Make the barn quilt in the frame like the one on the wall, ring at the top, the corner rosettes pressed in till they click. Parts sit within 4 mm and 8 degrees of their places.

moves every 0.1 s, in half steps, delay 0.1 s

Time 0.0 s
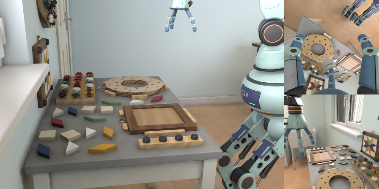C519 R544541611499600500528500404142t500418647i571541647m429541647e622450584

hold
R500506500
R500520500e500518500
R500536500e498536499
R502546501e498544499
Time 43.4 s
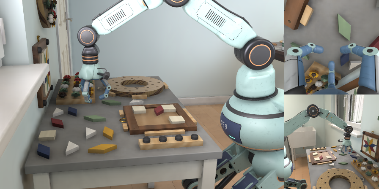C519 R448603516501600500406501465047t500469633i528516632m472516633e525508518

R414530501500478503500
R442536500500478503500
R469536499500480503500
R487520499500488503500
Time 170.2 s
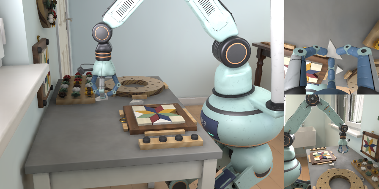C519 R469599518499600500509500600024t500480632i519510633m484508632e533477522

R588500503501536498500
R588500503501534498500
R588500503500536500500
R587502504500536500500
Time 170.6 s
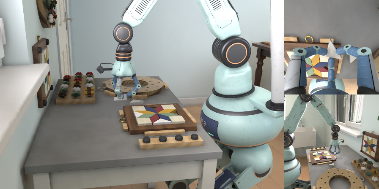C519 R488599519499600500536500593024t500480632i519510633m484508632e545470522

R587504504500536497500
R585508503500536497500m501499499
R575514502501536498500
R561520503501534498500
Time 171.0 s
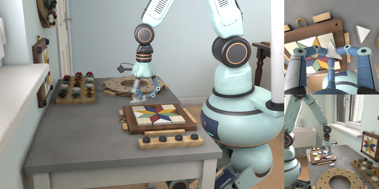C519 R505601520500600500558500582024t500479632i519510633m484508632e553466523

R541522502498534499500
R523522501498534499500
R510516501501520498500
hold
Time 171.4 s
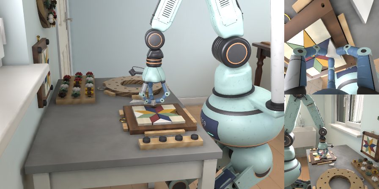C519 R513606520500600500577500564024t500479632i519510633m484508632e553466523

R500500500500500500500
hold
hold
R502508504506498502500
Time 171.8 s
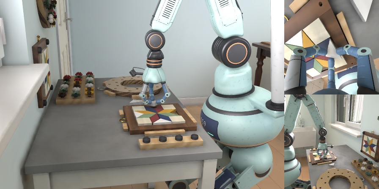C519 R513606520500600500577500564024t500479632i519510633m484508632e553466523

R503514505512498505500
R503514503510498504500
R500512500
R501510498
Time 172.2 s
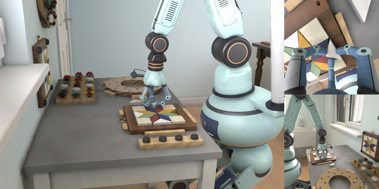C519 R513609521498600506576498565024t500479632i519510633m484508632e551467522

R501506496
R500504497
R500502500
hold
